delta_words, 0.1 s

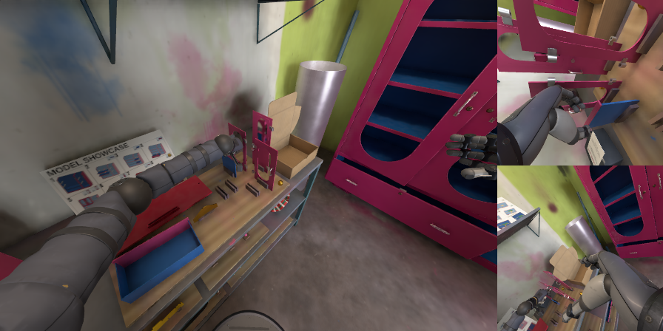R 375 182 223, -77 33 54, 59 4 81, 96, tips 15 -12 123, 21 106 124, 4 106 125, -13 107 122, -28 104 102. L -93 504 638, -44 77 47, -72 1 -69, 33, tips 15 -23 124, 23 -71 126, 6 -71 125, -10 -40 66, -21 -39 60. Base. Camera 1493, 0 68 73, 100 0 0

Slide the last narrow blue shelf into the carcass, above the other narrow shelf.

L left 2 down 8 away 2 tipaway 0 open 1t500500500i500500500m500500500r500500500l500500500 B500500500
